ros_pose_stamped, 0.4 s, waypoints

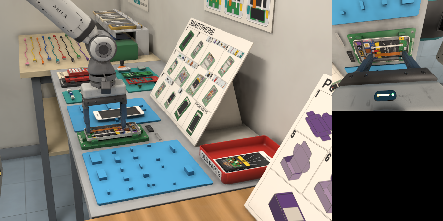R 462 46 34, 1 6 -100, -100 -2 -1, 85. Base. Camera 309 -1012 492, 27 89 -37, 96 -30 0
pose: {position: {x: 0.4621, y: 0.0463, z: 0.0339}, orientation: {x: -0.713, y: 0.701, z: 0.017, w: 0.024}}
gripper: {position: 0.0849}
base: {forward: 0.0000, left: 0.0000, turn_left: 0.000}

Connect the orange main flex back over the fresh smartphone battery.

pose: {position: {x: 0.4622, y: 0.0462, z: 0.0331}, orientation: {x: -0.714, y: 0.699, z: 0.017, w: 0.022}}
gripper: {position: 0.0989}
base: {forward: 0.0008, left: 0.0000, turn_left: 0.000}
